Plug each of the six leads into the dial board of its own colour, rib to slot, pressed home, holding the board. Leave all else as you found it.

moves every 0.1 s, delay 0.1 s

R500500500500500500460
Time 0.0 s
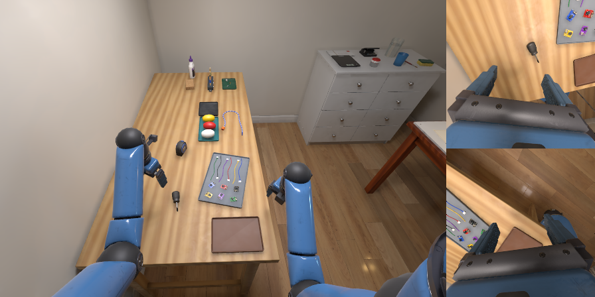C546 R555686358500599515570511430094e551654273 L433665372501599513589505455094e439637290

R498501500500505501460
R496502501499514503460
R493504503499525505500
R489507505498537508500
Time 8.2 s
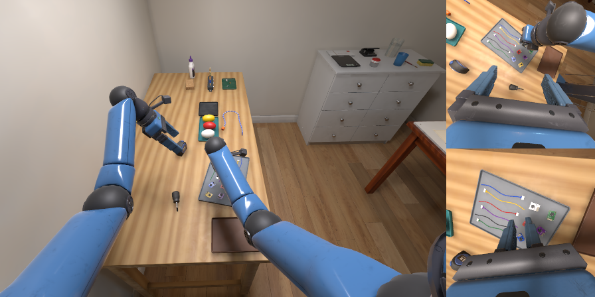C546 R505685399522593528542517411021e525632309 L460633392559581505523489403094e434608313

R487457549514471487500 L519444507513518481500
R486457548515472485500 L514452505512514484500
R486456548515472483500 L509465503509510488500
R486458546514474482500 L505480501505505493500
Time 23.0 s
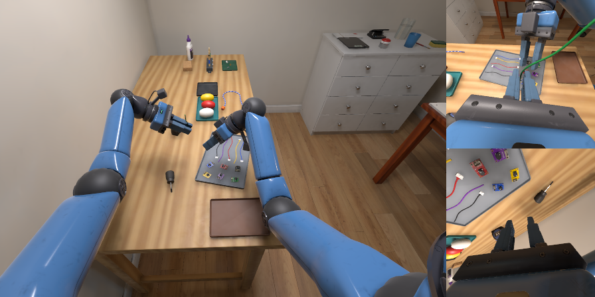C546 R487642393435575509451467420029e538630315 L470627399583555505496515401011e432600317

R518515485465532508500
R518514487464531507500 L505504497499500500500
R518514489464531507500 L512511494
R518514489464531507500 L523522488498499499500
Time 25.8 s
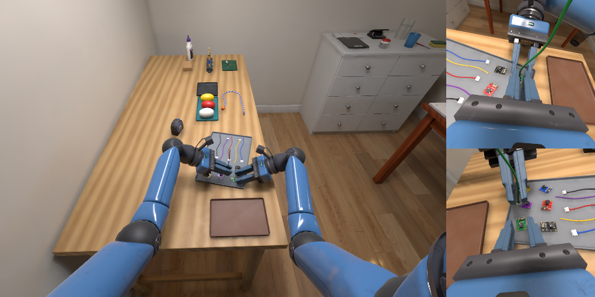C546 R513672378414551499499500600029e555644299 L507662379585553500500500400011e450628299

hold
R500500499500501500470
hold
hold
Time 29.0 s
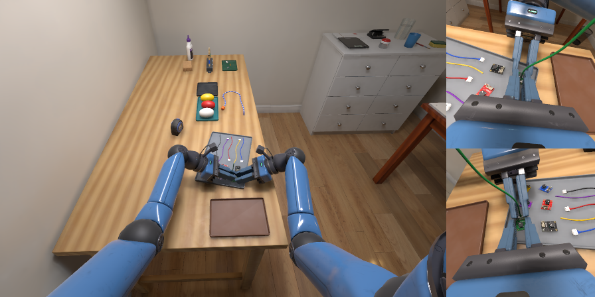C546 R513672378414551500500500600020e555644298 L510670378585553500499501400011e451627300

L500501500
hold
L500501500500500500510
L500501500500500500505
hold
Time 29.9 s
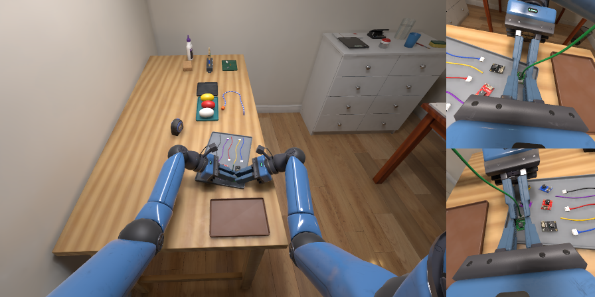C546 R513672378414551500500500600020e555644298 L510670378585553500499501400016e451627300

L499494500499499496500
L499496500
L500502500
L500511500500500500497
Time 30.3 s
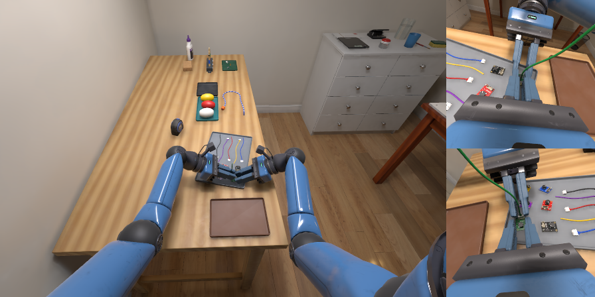C546 R513672378414551500500500600020e555644298 L510668378587549501501500400011e451628299

L500513499500500500497
R500500500 L500512499
L500511499
L500511499500500502504
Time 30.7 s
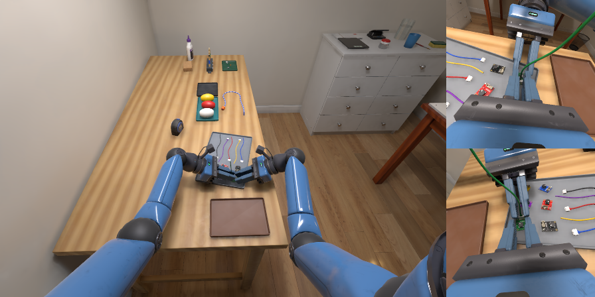C546 R513672378414552500500500600020e555644299 L510670379588547501501500400012e451626301

L500508499
L500503499499500502511
L500500499
L500497499
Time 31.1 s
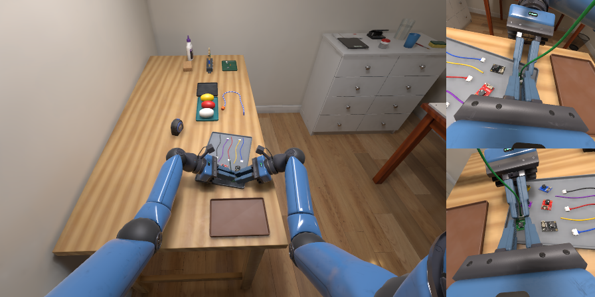C546 R513672378414551500500500600020e555644299 L510670379588547501501500400011e450627301

hold
L501501500
hold
L500501500
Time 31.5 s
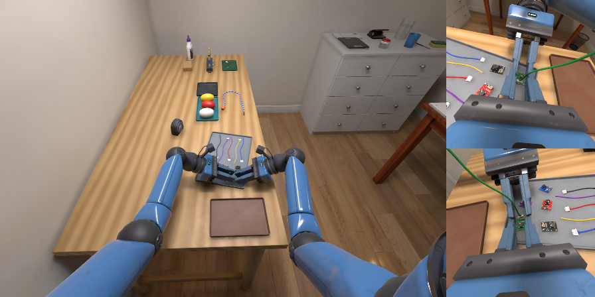C546 R513672378414551500500500600020e555644299 L510670378588548500500500400022e451627300

L500500500500500500478
hold
hold
hold
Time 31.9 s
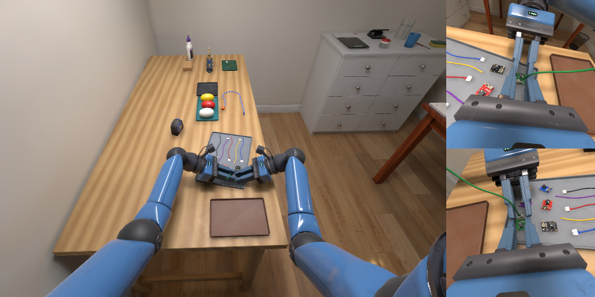C546 R513672378414551500500500600020e555644298 L510670378588548500500500400015e451627300

hold
hold
hold
L500499500
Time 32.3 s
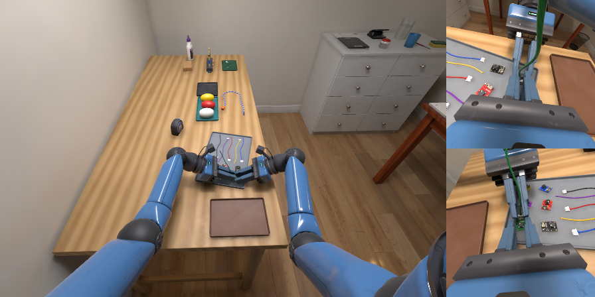C546 R513672378414551500500500600020e555644298 L510670379588548500500500400011e451627300

hold
L500499500
hold
hold
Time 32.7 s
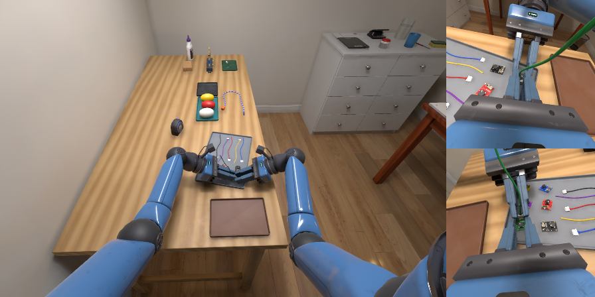C546 R513672378414551500500500600020e555644298 L510670379588548500500500400011e451627300

L500499499500500500510
L500499499500500500505
L500500500
hold
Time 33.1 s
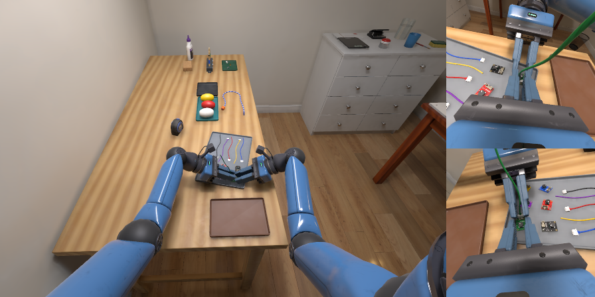C546 R513672378414551500500500600020e555644298 L510669378588548500500500400019e451627300

hold
hold
L500497500
L500494500500500500492
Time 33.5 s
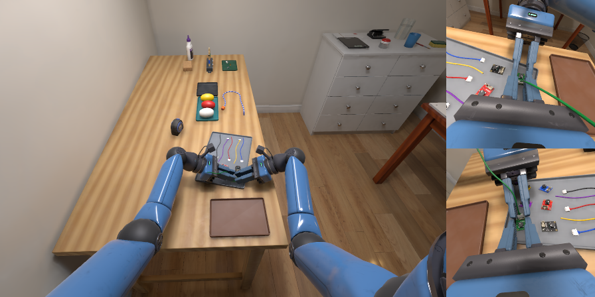C546 R513672378414551500500500600020e555644298 L510669378588548500500500400016e451627300

hold
hold
hold
L500501499500500500496
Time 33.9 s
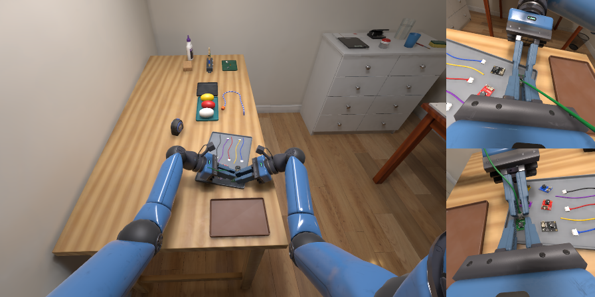C546 R513672378414551500500500600020e555644298 L510668379588548500500500400012e451627300

L500507499
L500513500
L500512501
L500512500
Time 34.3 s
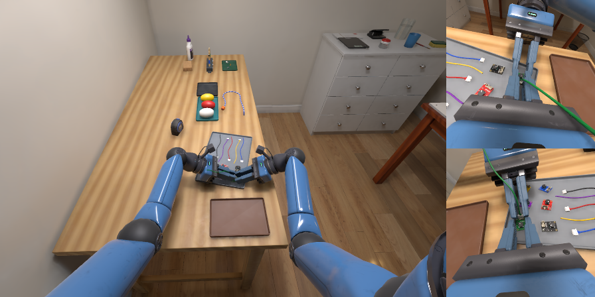C546 R513672378414552500500500600020e555644299 L510670379588547500500500400012e451627301

L500513500
L500512500
L500507500
R500501500500499500500 L500502499500499503510
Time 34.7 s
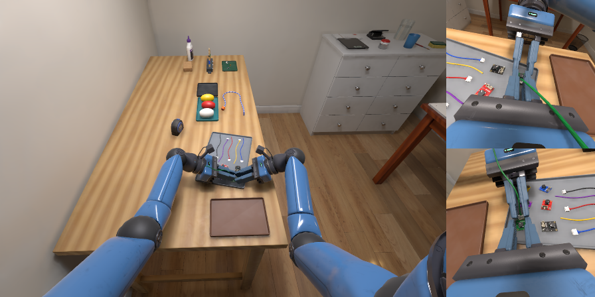C545 R513672379414552501500500600020e555644299 L510670379589546500500500400012e451626302

L500499499
R500500500 L500497500
L500498500
L500501500
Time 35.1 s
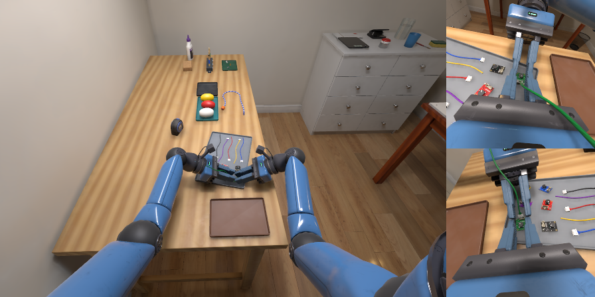C546 R513672378414551500499500600020e555644298 L510670378588548501501500400022e451628299

hold
hold
L500499500500500500478
hold
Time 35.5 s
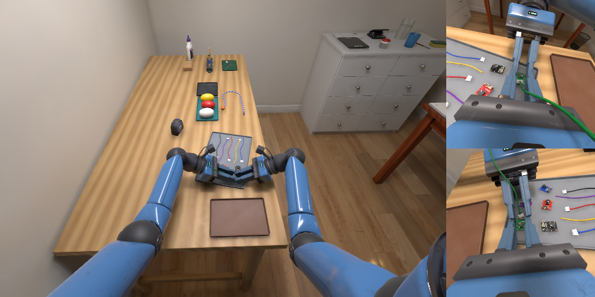C546 R513672378414552500500500600020e555644298 L510670378588548501501500400022e451628299

L500500500
hold
hold
hold
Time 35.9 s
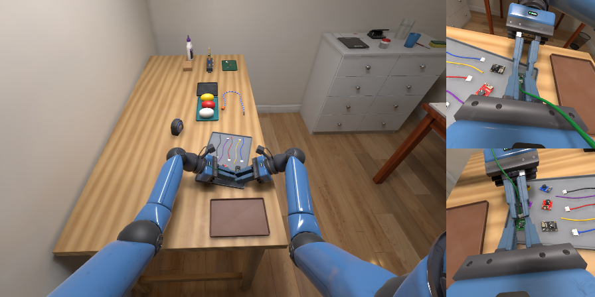C546 R513672378414552500499500600020e555644298 L510670378588548501501500400012e451628300

hold
hold
L500499500
hold
L500499500
L500499500
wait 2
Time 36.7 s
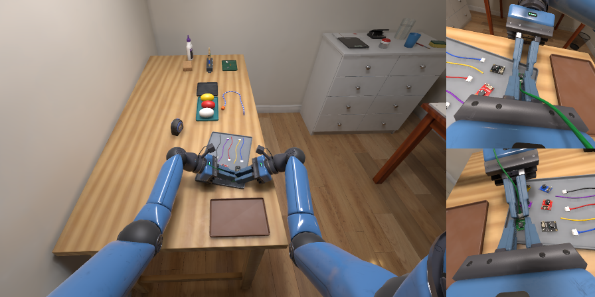C546 R513672378414552500500500600020e555644298 L510669378588548501501500400011e451628299

R500500500500500500510
R500500500500500500509
hold
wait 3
R500499500 L500497500
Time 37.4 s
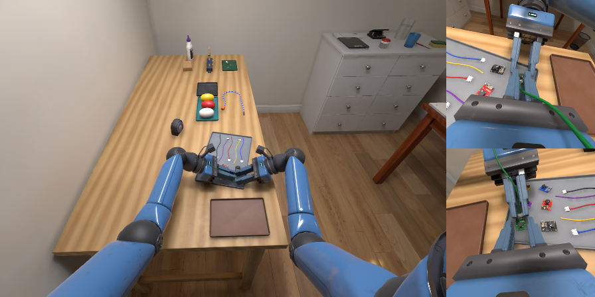C546 R513672378414552500500500600029e555644298 L510670378588548501501500400011e451628299

R502496500 L500493500
R506492500501500500500 L499487502498499501500
R511488500502499499500 L496482506496496504500
R512487502508496496500 L491485515491489510500
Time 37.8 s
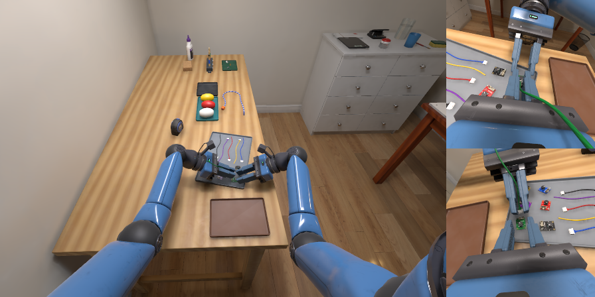C546 R515670378414552500499499600029e555644298 L510665379587550501502498400011e451628299

R509488506518492492500 L485494526485480516500
R505491508527487487500 L478502535482473520500
R501494510534482483500 L473506541483467522500
R498495512537479480500 L471508542486463521500
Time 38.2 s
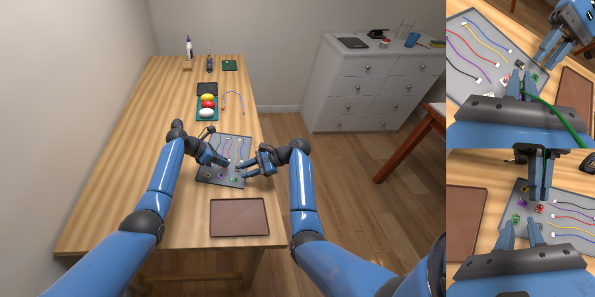C546 R518665381423564506482469593029e555643299 L502664392569571513537481409011e452623304

R498496512536478479500 L470508542490461520500
R499496513535476478500 L472509537495465516500
R500496514534475477500 L479510527499474512500
R501496515532475476500 L487513516500484507500
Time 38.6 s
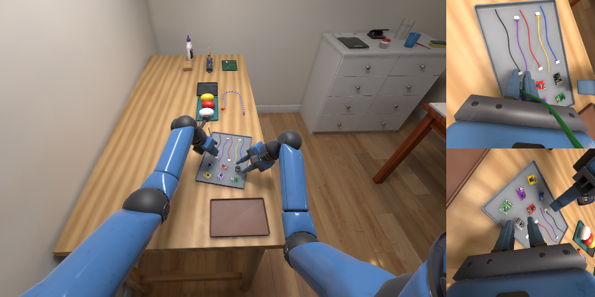C546 R517664387442579522438441552029e551644298 L490668409536588531582486445011e456611311

R501496515531474474500 L495513507501493503500
R502496516530473473500 L499510501
R503496516528473472500 L500507499
R503495516526474470500
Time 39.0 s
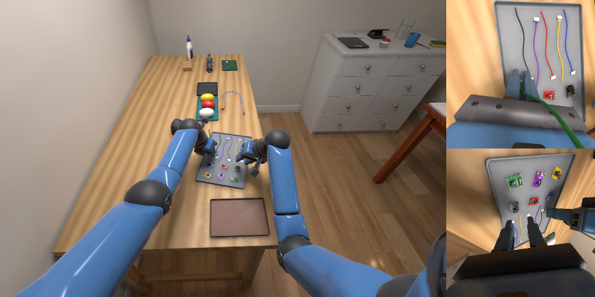C546 R518662394463583541408461495029e547645297 L488672412528589535588490453011e458606314

R503494517524475469500
R502494515520478473500
R502495511515484480500
R501496506509491487500
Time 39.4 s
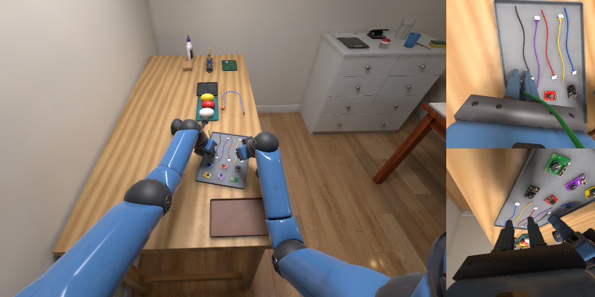C546 R519660401480579558411510456029e543646294 L488673412529589535588490453011e458606314

R500498502
hold
R500500500
L500500500
hold
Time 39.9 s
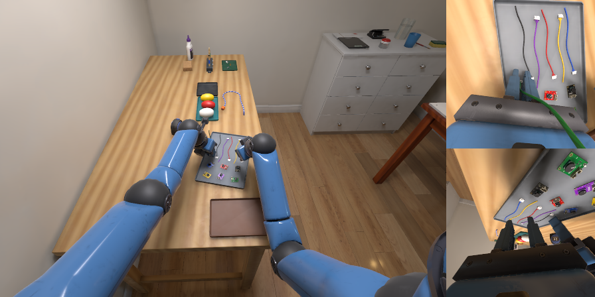C546 R520659402483577561414519452029e542646294 L487673412529589535588490453011e458606314

hold
L500499500500500500510
L500499500500500500506
hold
hold
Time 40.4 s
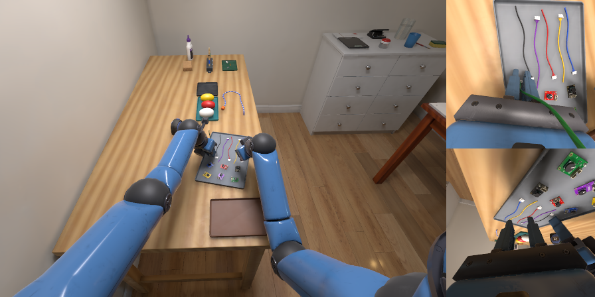C546 R520659402483577561414519452029e542646294 L487673412529589535588490453017e458605314

L500499502501500500500
L501498506503500500500
L502496510506500499500
L502496513508500499500
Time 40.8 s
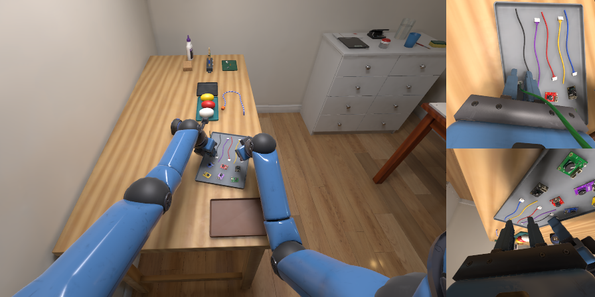C546 R520659402483577561414519452029e542646294 L488673413529589537588491453017e458604314

L502496515509500499500
L502495516510500499500
L502494514509500499505
L501492511506500499500
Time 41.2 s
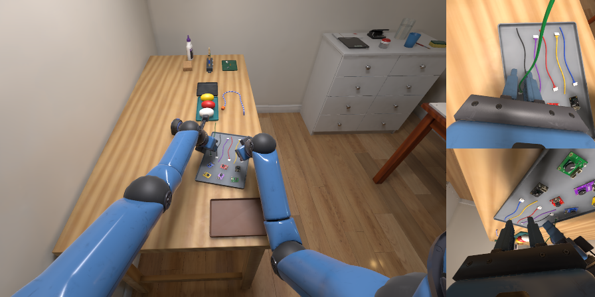C546 R520659402483577561414519452029e542646294 L489671420530582548588496452017e458604315

L501487506
L500485501499500500500
L500488498
L500493499499500500500
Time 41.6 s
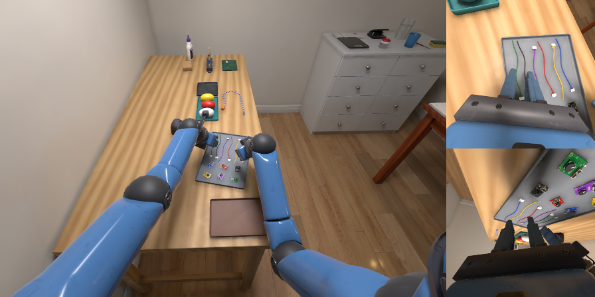C546 R520659402483577561414519452029e542646294 L489666422531580552588498452022e458603315

hold
hold
hold
L498498497502507505500
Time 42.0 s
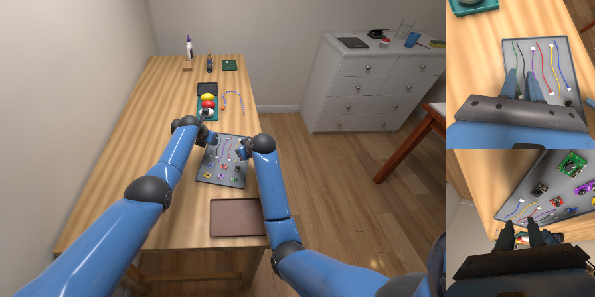C546 R520659402483577561414519452029e542646294 L489664422531580551588497452022e458604315

L497495494505516511500
L495493489507526517500
L493491485509535522500
L491490483511539524500
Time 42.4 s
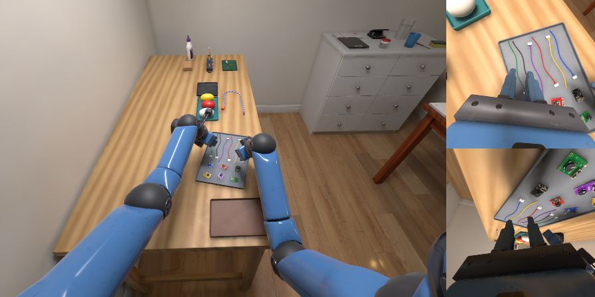C546 R520659402483577561414519452029e542646294 L488663420530582549573514433022e457609312

R499500500500499499492 L490491482511541525500
R497501501502494493500 L489491482510542525500
R493502502504488485500 L489491482510542524500
R488504504505480475500 L487491482509542524500
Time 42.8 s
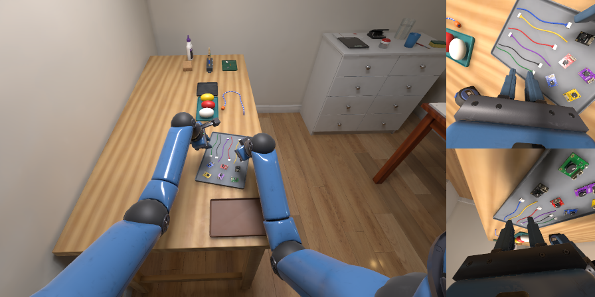C546 R519660402484577561417523449029e542646294 L483658412527585545511544411022e455618307

R483505505506474466500 L485492482509543524500
R480505506507471462500 L484491483508543523500
R479504506506469461500 L484491483508543523500
R479504506505469461500 L483491484508544523500
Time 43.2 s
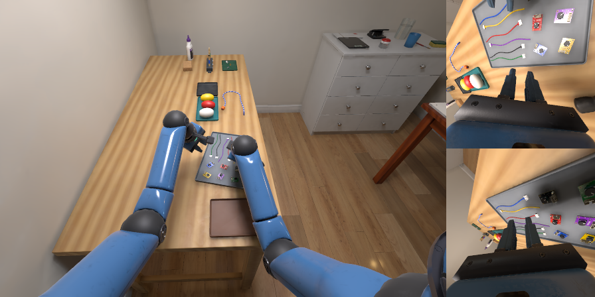C546 R512662404497576565460559429021e536645295 L477655404524588541441547434022e453623303

R478504506504470461500 L482491484507544522500
R477503506503470460500 L482489486506544522500
R476503506503469460500 L481489487505544521500
R475504505503470460500 L481488487505545521500
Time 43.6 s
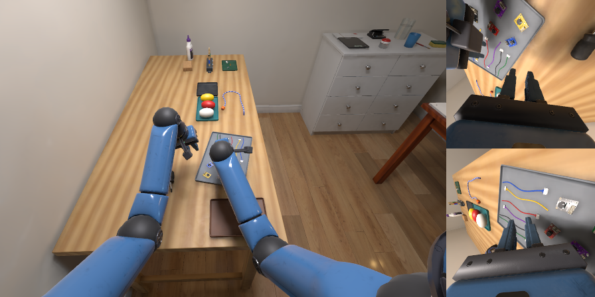C546 R502664407510570571535564432021e529643296 L469650397519591537403523494022e450625301

R475504504502471460500 L481488488505546520500
R476505503502472461500 L482488489504545519500
R477506503502475464500 L484487491503542518500
R483505502501482474500 L488490493502533514500
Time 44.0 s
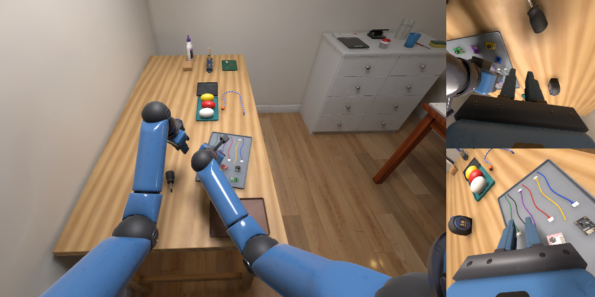C546 R492666409516559579589526462021e524641295 L461645392515594532420492560022e448625302

R490504501501489485500 L492493495501523509500
R496503500501495493500 L496496498500512505500
hold
L500500500
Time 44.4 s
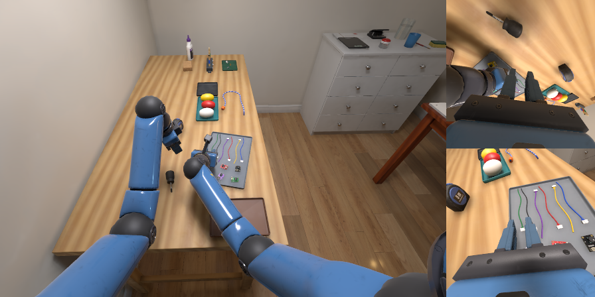C546 R486668410517553583598499481021e521641295 L457642390512595529449481584022e447624303

hold
R500500500500500500495
R501504502500501501500
R502508504
R501509504
